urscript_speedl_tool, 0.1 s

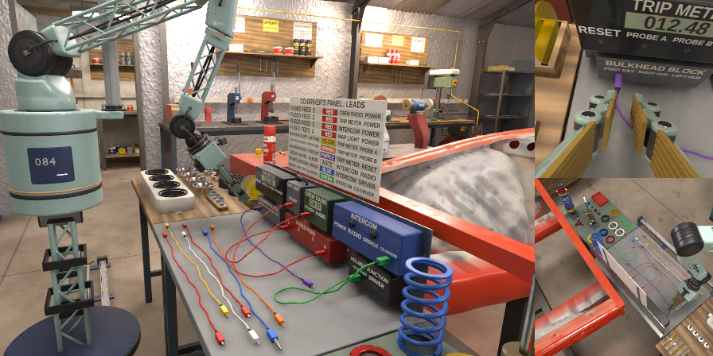R -91 379 1346, 57 79 23, 37 0 -93, 22. Camera 483, 0 23 97, 100 -1 0

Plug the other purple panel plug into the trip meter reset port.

speedl(in_tool([0.075, 0.140, -0.133, -0.32, 0.01, 0.40]), a=5)
rq_move(223)
